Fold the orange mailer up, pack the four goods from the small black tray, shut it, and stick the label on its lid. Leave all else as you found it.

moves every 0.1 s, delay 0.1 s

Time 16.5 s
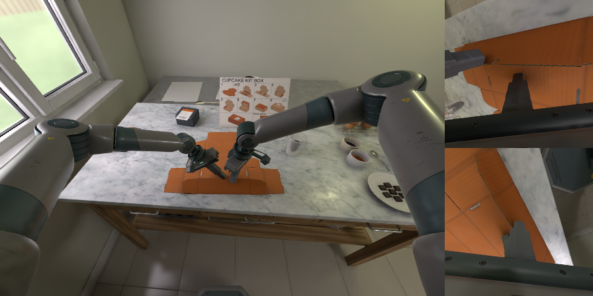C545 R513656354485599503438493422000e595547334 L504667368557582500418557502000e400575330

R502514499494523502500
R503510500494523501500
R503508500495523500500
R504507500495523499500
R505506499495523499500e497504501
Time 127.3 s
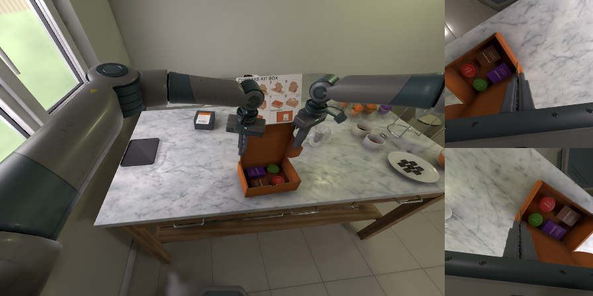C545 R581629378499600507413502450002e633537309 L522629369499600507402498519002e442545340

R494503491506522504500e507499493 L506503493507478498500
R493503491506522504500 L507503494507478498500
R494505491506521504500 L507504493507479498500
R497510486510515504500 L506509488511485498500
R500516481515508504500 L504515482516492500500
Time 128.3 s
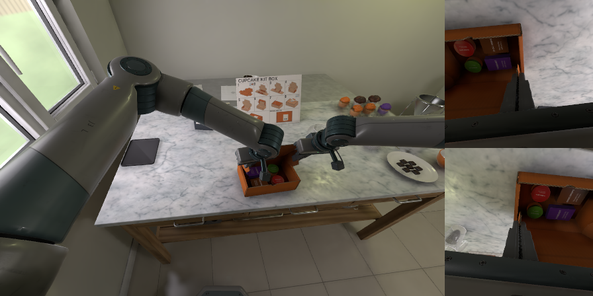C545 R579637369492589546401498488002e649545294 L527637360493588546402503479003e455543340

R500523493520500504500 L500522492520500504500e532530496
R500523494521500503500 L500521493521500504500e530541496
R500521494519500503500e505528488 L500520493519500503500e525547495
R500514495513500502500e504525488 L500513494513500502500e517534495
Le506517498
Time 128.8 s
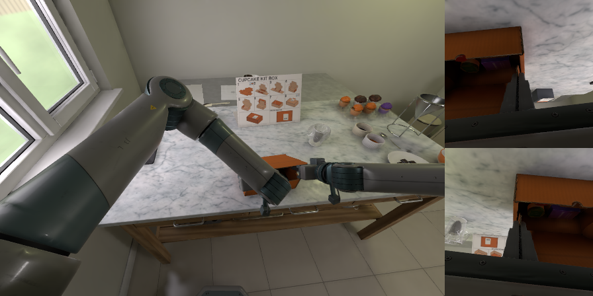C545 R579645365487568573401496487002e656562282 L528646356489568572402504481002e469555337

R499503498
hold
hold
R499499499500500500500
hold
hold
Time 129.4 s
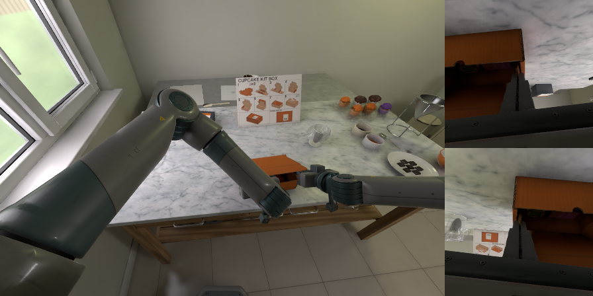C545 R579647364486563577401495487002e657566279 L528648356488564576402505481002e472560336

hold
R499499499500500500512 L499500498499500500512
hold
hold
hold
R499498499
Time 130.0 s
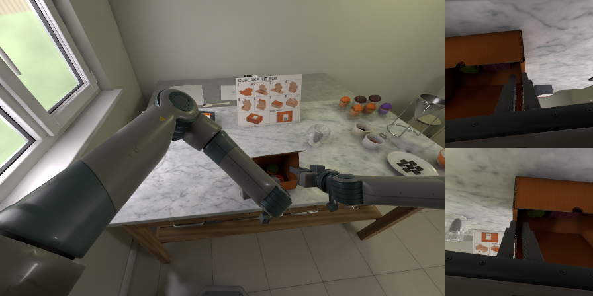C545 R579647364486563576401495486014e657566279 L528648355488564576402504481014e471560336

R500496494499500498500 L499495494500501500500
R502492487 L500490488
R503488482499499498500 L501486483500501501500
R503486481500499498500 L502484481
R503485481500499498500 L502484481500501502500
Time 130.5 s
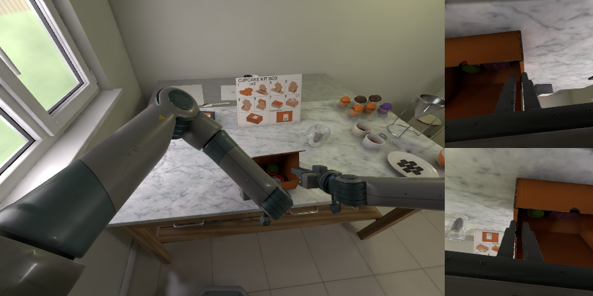C545 R580645361487564576401496486014e658565277 L528645352489564576402504482014e472558336

R503485483500499498500 L500485482e508490498
R516488490498498499500 L485488484497501501500
R531492500496496500500 L468491485492500500500
R538495507492493500500 L463493486487500498500
R533494510488491500500e509477477 L471494486483501497500e451486510
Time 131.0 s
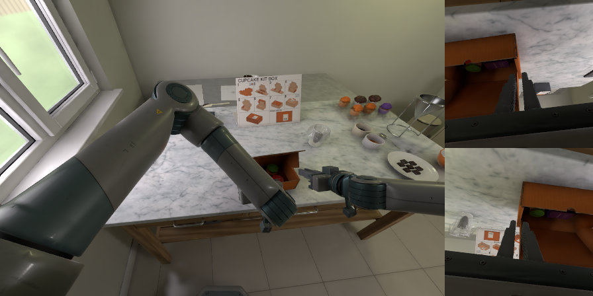C545 R586640356486566574401498483014e662561267 L524640345489567573401502483014e470554337

R524493512486489501500 L486493486482501495500
R517493515486489501500 L499493486481501495500
R512493517486489501500 L509493484481501494500
R509492519486489501500 L516492482481502493500
R507491519485489500500e489482530 L520491481481502493500
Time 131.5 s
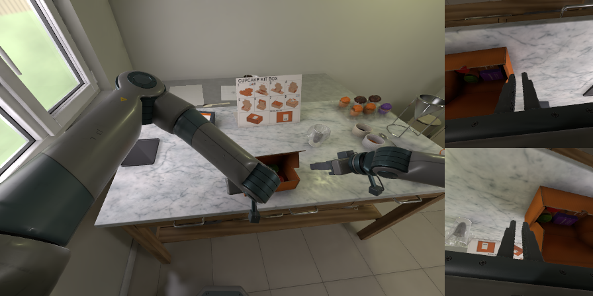C545 R598639362476579557405493469014e664552263 L519637339494585553401504484014e453550340

R505490521485488500500e486487535 L522490480481502492500
R504489521484488501500e484493538 L525490478480503491500
R505489522483487501500e480495543 L526489478479503491500
R505489522483487501500 L526489478479503491500
R505489523483486501500 L519491483484502493500
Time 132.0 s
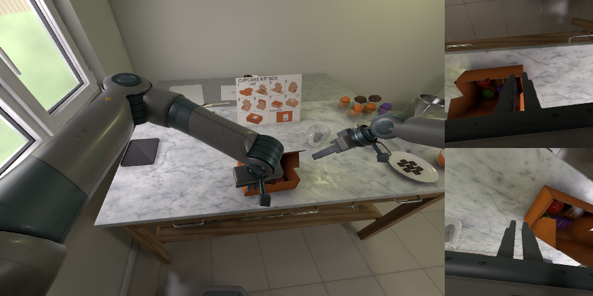C545 R602635372467589532412483456014e658546277 L529633330507597525402510485014e446551341

R505488522484487501500
R502490516488490501500
hold
hold
hold
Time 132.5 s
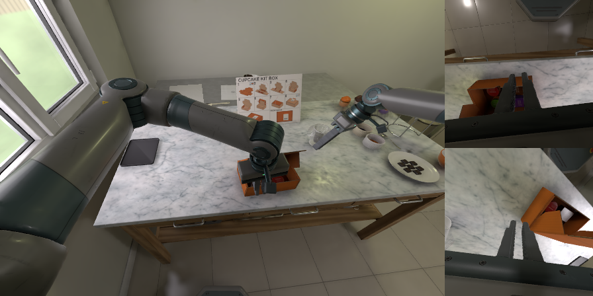C545 R604631380462592506421471446014e647545294 L534631326513599511402514485014e445554340

hold
hold
hold
L498500500
R499499500 L498500500
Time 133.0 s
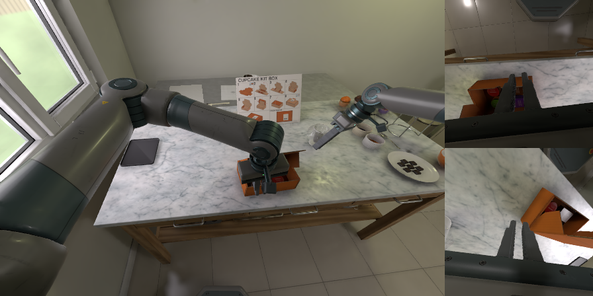C545 R604631380462592506421471446014e647545295 L534631326513599511402514485014e444554341

hold
hold
L499500499
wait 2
R478500508495496500540 L515503498494500498500e507507500
R458502517491493500540 L531508496487500496500e516517499
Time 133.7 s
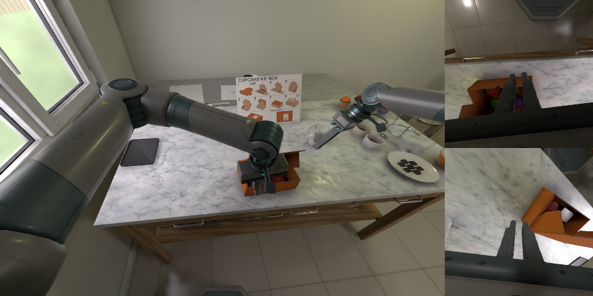C545 R604631381462592506421471446015e647545295 L534631326513599511402514485014e444554341

R442503524487490500540 L543511496483500494500
R439503526486489500540 L545512497482499493500
R438502524486489501540e421518562 L546512496482499492500
R438501519487490501526e417519554 L547510494482499492500
R436499510491492500500 L547510494482499492500
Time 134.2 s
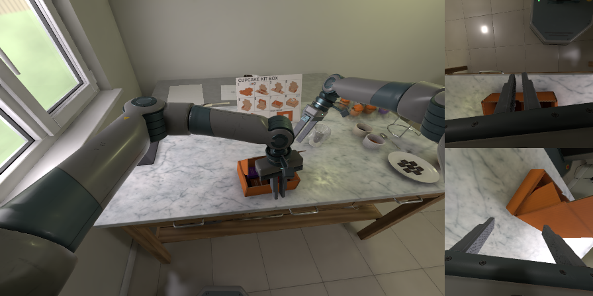C545 R580633391462591481430459442118e623549318 L553637325521597485404518480014e453565339

R434499499494495500500 L544509494484500493500
R434499489497497500500 L530506496489500495500
R437501482e481498509 L515502497
R448510478e491499504
R460520476e496504502
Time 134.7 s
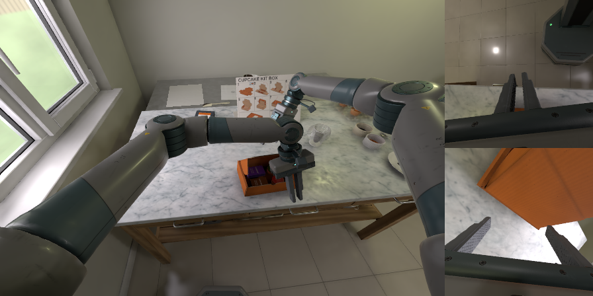C545 R552634390463589472434454441120e604551330 L568640323528590467405520476014e464576336

R478531477500500499500
R492537479500500497500
R499535484501498491500
R498528488503496485500 L499499500
R497520490504495481500 L497501507
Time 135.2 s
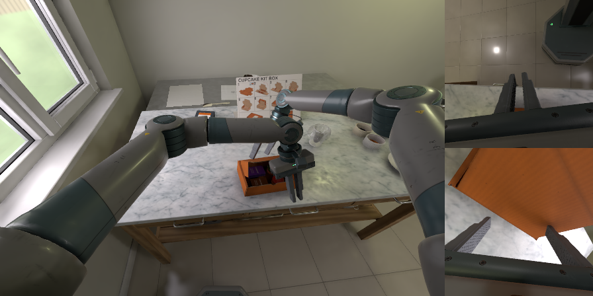C545 R544647381470591472432458440120e604554330 L568640324528590468405521476014e464576336

R497515492504495481500e469487511 L495502515
R497508494503497487500e478492508 L495504519
R499504495e487496505 L496504518
R501500497501500499500e500503500 L497503515
R501498498500501504500e506506498 L498502513501500500500
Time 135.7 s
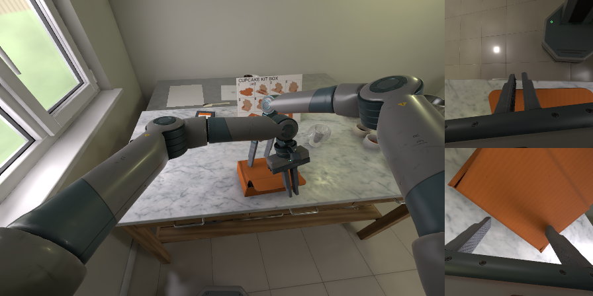C545 R544652379489596474429474435120e596550333 L567642330528590467405521476014e465577335

R501495499499503510500e514511496 L497504514505499501500
R502492499497504514500 L495508518511499502500
R502490498496505517500 L493511524517499503500
R503490496495505516500 L492513529521499503500
R503492493495505511500 L491512535524499504500
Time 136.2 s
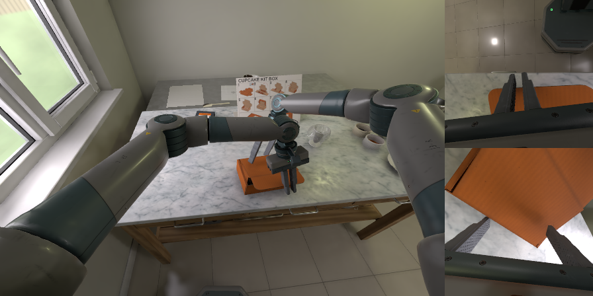C545 R544650382471592475433462436124e603554331 L567645335526594478405522479014e465576336

R501495492 L491510535524500504500
L493507528523500504500e505484501
L493505526522500503500e505485501
L493504523521500503500e506485501
L494503519520500503500
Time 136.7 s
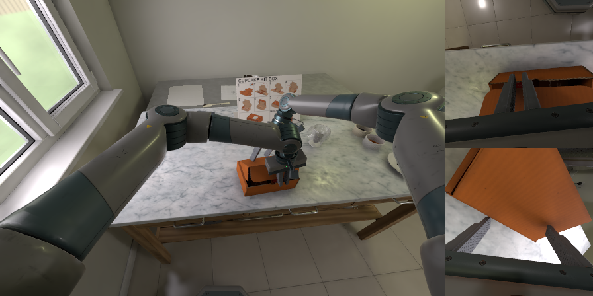C545 R545648380463589473434454440121e607556328 L564650348521597511404523486014e466569337

L496500513514500502500
hold
hold
hold
hold
R500503496501499497500
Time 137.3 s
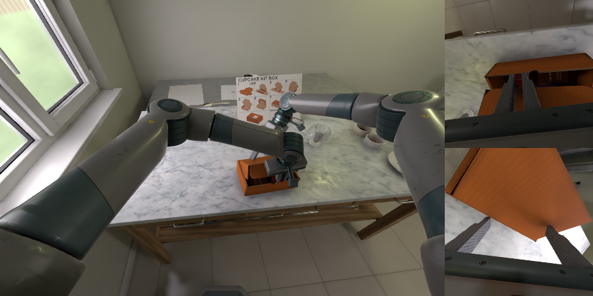C545 R545647380462588472434453441120e607556328 L563650352519595525403522489014e467565337

R499504495501498494500
R499506495502497491500
R498509495502497488500e482492508
R498510495502497487500e479490508
R497511495503497487500
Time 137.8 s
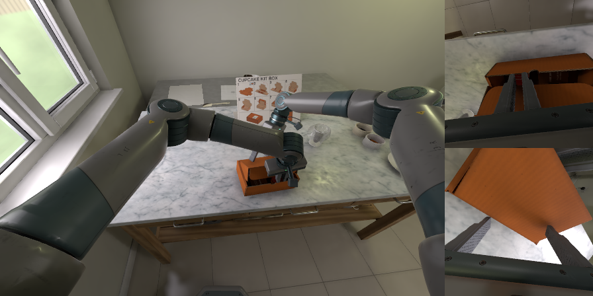C545 R544649380473592472431461439120e603554331 L563651352519595525403522489014e467566337

R498510496503498489500
R498508496503498490500 L499498499
R499505497502499492500 L500495493
R499505497501499493500 L499489485
R499506497501500494500 L491477478501499499500
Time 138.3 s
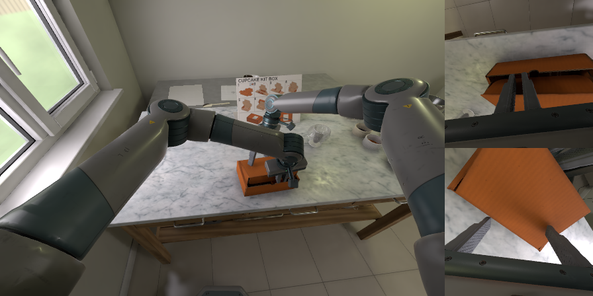C545 R544652379485595473429471435120e598551332 L563650351519595525403522489014e468566337

R499508497501500495500 L481468476502498498500
R499508497 L470468481503494494500
R499509497 L464475487504490490500
R499510498 L461482494504488487500e447499507
R499510498 L461486498505487486500
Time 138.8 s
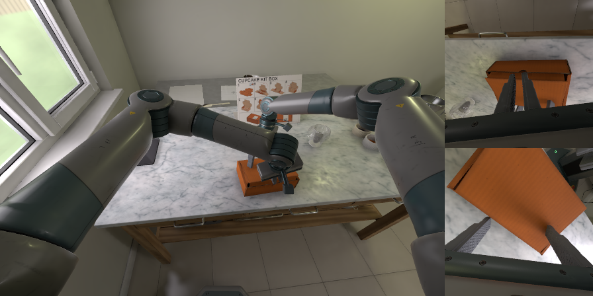C545 R544654379490596474429475434120e595551334 L553639343525592531407531483014e457560339

R500511498 L461487499505487486500
R500510498 L461488499505487486500
L461488500505487486500
L463489500505487487500e455517494
L474491500504491491500e470510495
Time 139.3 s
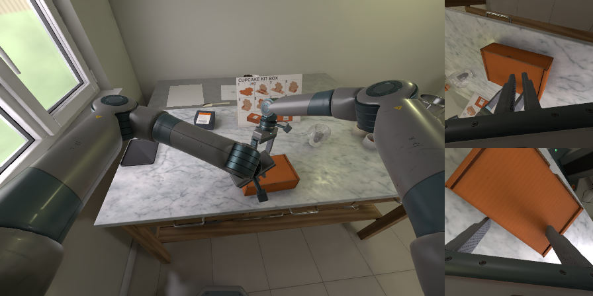C545 R544656379489596474429474435121e596553334 L536632343537582544421552468014e434564340

hold
hold
hold
hold
hold
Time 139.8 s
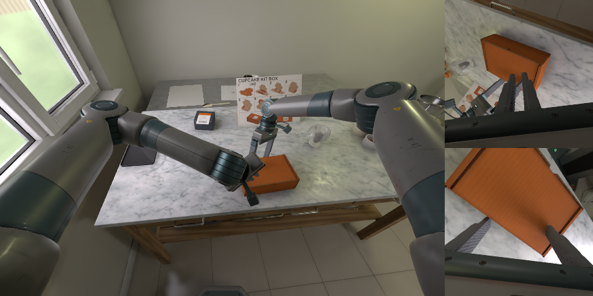C545 R544656379489596474429474435121e595554334 L532631343539579548426558465014e427567339

hold
L500499499
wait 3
R500496499 L485501516501498496520
R500486500e496490501 L471503534502495492500
R499467503e497479500 L458504547502494490500
R498450505e499471498 L456504549503494489500
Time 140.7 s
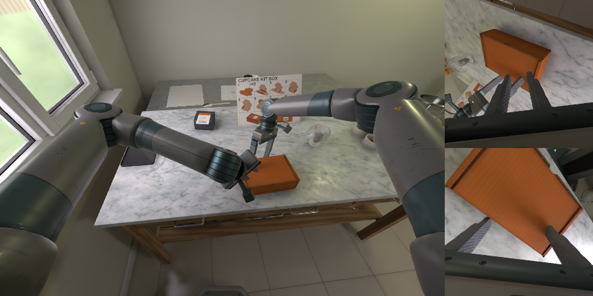C545 R544655379489596474429474435120e595552333 L528632348540577550429561464034e419569337

R505448504502505499500e507471495 L456504549503494488500e439514475
R514457503502510500500e516475491 L457505549503494488500e444513474
R523472501503516500500 L458504550503493489500e450512474
R528486500504519501500 L458504550503493489500e458512475
R530494499504520501500 L458504551504493489500e462513475
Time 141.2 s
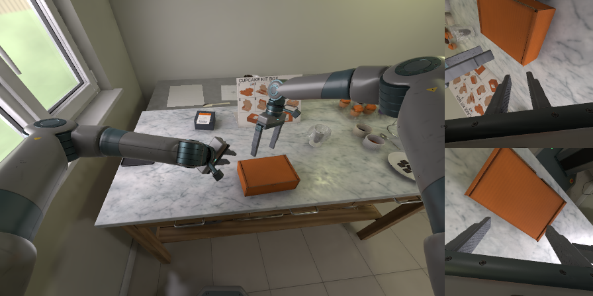C545 R549637381488597478422477442120e602539330 L510634371548567556444573460034e394574327

R530496498504520501500e535500483 L457504550504494489500e468513477
R530496498504521501500e536504481 L457504550504494489500e473513478
R530496498504521501500e535504480 L457504550503494489500e478512481
R531496498505521501500 L457504550503493489500e484513484
R529496498504519500500 L457504549503493488500e488514486
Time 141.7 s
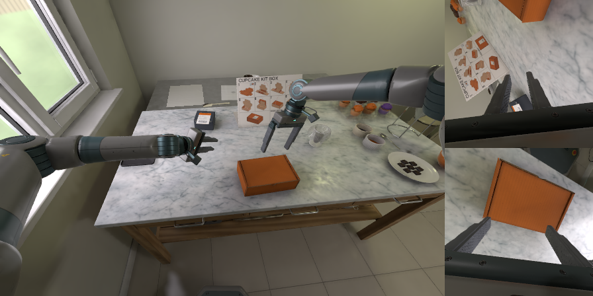C545 R562635381481598489408479468120e618537321 L491637394552556564461583459034e380579317

R520497498503513500500 L457504549503493489500e492518487
L456504550504494489500e497521490
L456504550504493489500e501518494
L456504550504493488500e506514500
L459505550503493489500e512512505
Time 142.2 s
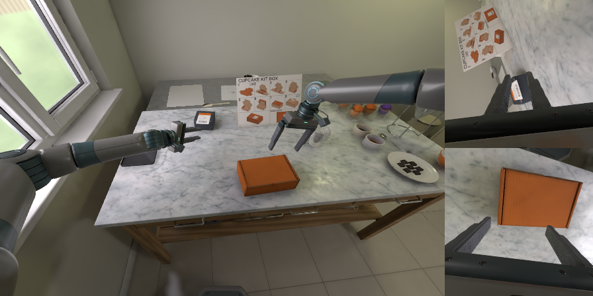C545 R569634381479598497403479484120e626535316 L472639417554544571480589460034e375586312

L464507549503494490500
L478513546502495492500
L493520542502497495500
L508525537
L516526531
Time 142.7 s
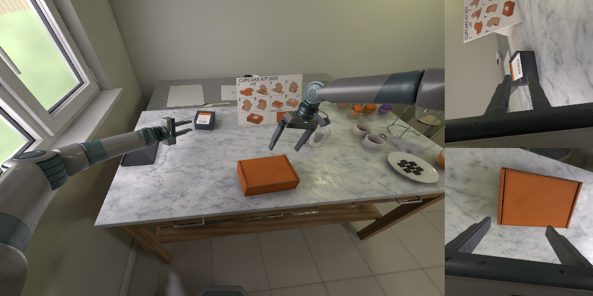C545 R570634381480598497403479484120e626535316 L459644438555534577496592462034e384590316

L514518519500499500500
L508508508
L502501501
hold
hold
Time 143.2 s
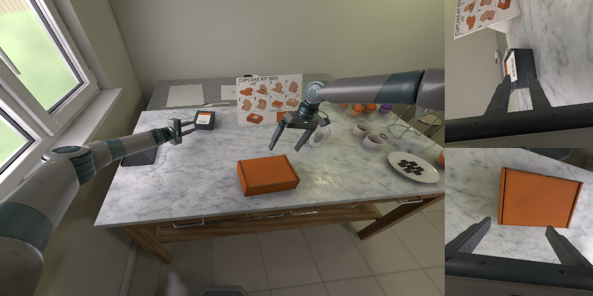C545 R569634381480598497403479484120e626535315 L462651447554533577497593463034e396593322

hold
hold
R501499499 L502499498
R502499499
hold
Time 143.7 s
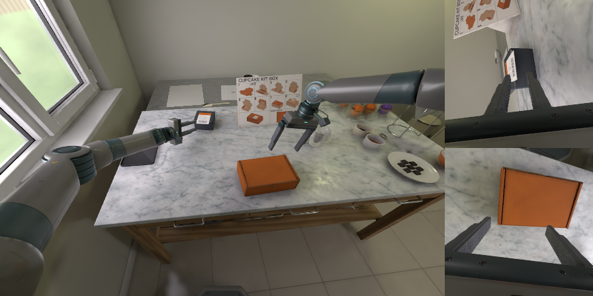C545 R569634381480598497403479484120e626535315 L463651447554533577497593462034e397593323

hold
hold
R500499499500500500460 L506499505
R499499499500500500460 L512498513
R500499499500500500460 L517496519
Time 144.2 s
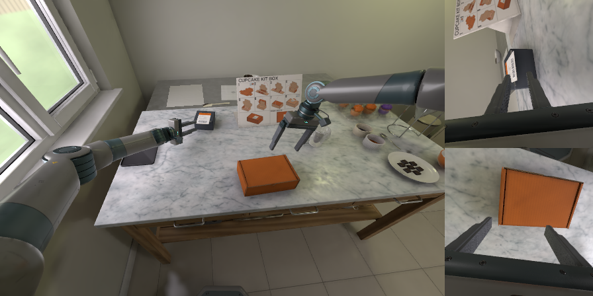C545 R570634381480598497403479484100e626535315 L463651448554533577497593462034e398593323

R500499499500500500460 L517496519500501500500
R500499498500500500460 L512496513
R500498498500500500484
R499498498
hold
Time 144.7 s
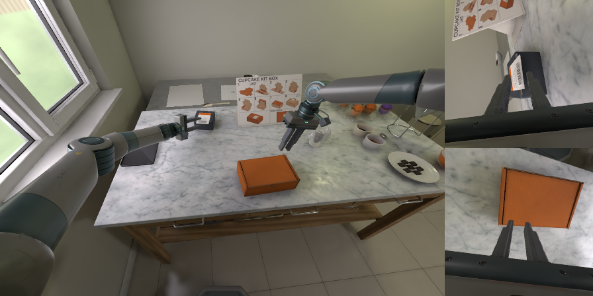C545 R570634381479598497404479484024e626535315 L469650455555533577497593462034e409590329

hold
hold
hold
hold
hold
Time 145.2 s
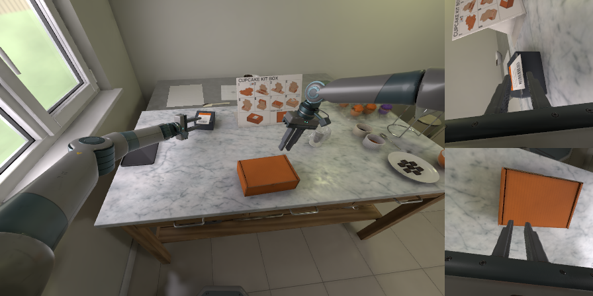C545 R570634381479598497403479484024e626535315 L469650455555533577497593462034e410590329

hold
L499499497
hold
R499498498
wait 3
L500498498500500500466
L500497498
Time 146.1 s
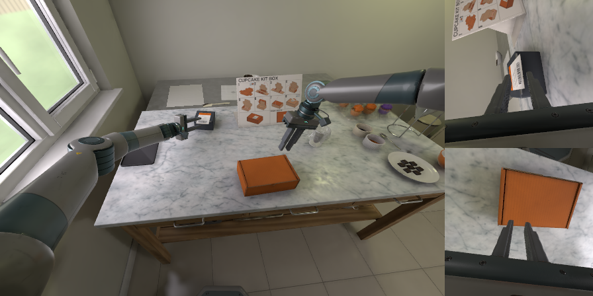C545 R570634381480598497403479484024e626535315 L469650455555533577497593462034e410590329

hold
hold
hold
L499501496500500500500
hold
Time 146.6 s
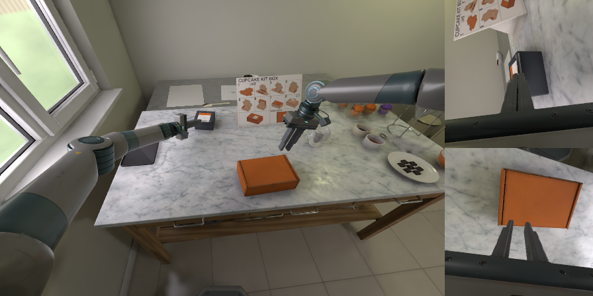C545 R570634381479598497403479484024e626535315 L469649455555533577497593463000e409590329

hold
hold
L499489497
L500475496
L502460488
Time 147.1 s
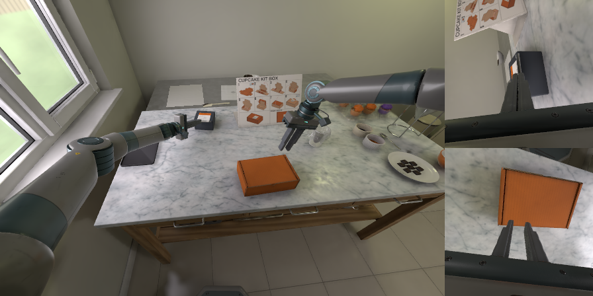C545 R570634381479598497403479484024e626535315 L469649455555532577497593463000e409590329

L507456475499499500500
L518467464
L530480457500498500500
L539492454500497500500
L542495454501496500500
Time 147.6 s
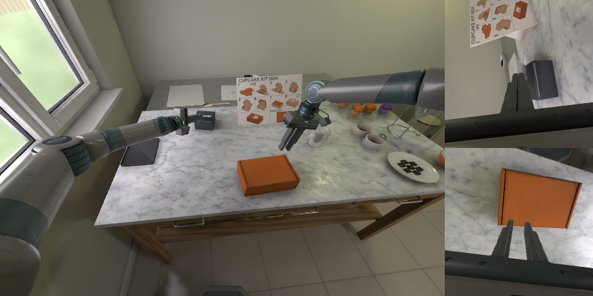C545 R570633381480598497403479484024e626535315 L475635445553534578497592462000e394587324

L543496455501496500500
L543497454501496499500e518554478
L542497454501496499500
L542498453501496499500
L542498454501496500500e533546480
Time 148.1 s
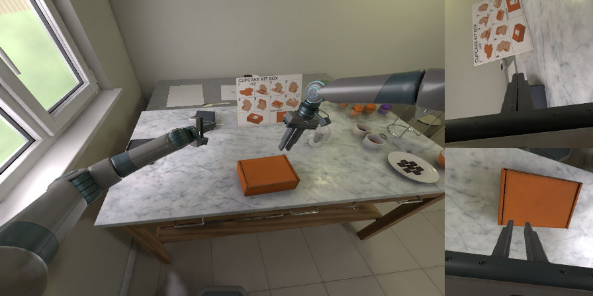C545 R570634381479598496404479484024e626535315 L494634424548534581499592462000e397611313

L543499453501496500500
L543499453500496500500
L543498453500496499500
L543498454500496499500
L543499453501496500500e549534478
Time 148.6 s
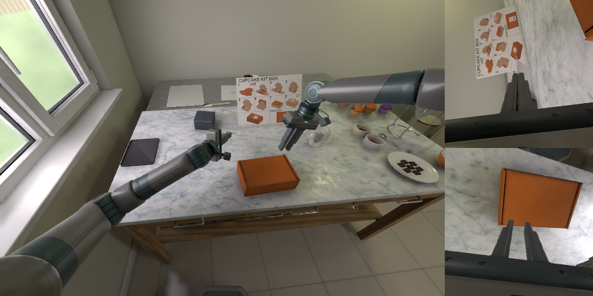C545 R570634381479598497404479484024e626536315 L513634404544533584501593462000e412629305

L543499453501496500500e552533475
L543499453500495500500e552529476
L542498453500495500500e551523478
L542498453500496500500e550519479
L542499453500496500500e549516478
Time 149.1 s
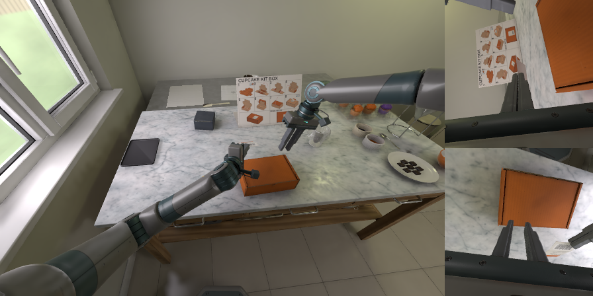C545 R570634381479598497404479484024e626536316 L532634384538533586504593463000e433642295

L542498453500496499500e550513477
L542498453500496500500e550510476
L541498455500496500500e549508475
L529498467e535504483
hold
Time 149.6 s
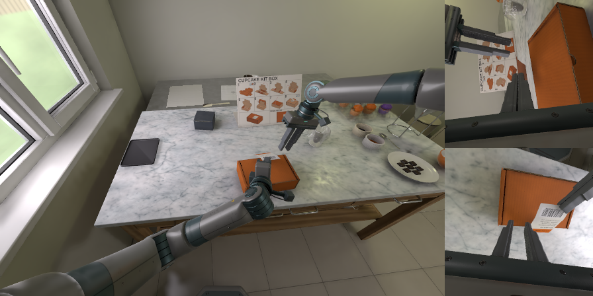C545 R569634381479598497404479484024e625535316 L551633363533533588506593463000e455648284

hold
L499500499
hold
hold
hold
